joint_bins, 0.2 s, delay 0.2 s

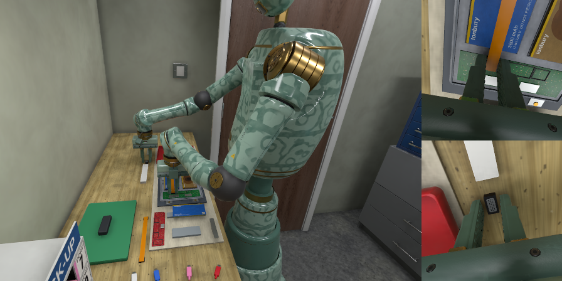R joints 47 7 -48 47 65 -96 -47, 525 -150 16, 0 0 -100, 97 23 -1, 21. L joints 25 18 -54 98 70 -119 17, 350 92 32, 0 0 -100, -97 -23 0, 15. Torso joints 475. Base. Camera 215 784 549, 1 -92 -40, -100 -3 6

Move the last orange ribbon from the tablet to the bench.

128 129 129 132 130 124 131 55 128 128 128 129 130 126 129 18 128 128 128 128
